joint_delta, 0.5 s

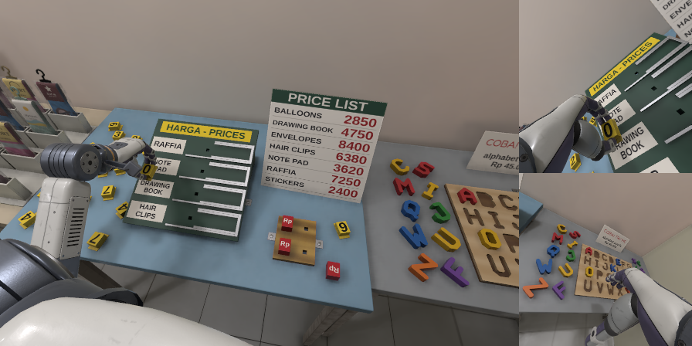R joints 87 88 -92 126 -124 62 -124, 470 -391 208, 0 0 -100, 98 -18 0, 96, tips 15 -12 123, 21 106 124, 4 106 125, -13 107 122, -28 104 102. L joints -14 25 41 122 38 -74 -6, 412 505 120, 19 6 -98, -95 -23 -20, 29, tips 15 -24 124, 23 -69 125, 6 -69 125, -10 -41 56, -22 -41 51. Torso joints 751. Base. Head 25 49. Camera 120 33 638, 59 27 -76, 42 -91 0

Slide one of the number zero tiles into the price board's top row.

R500501500500501500500500 L658440317475301540585485t501488497i499508498m500506498r500499500l500500500 B500500500 E499500
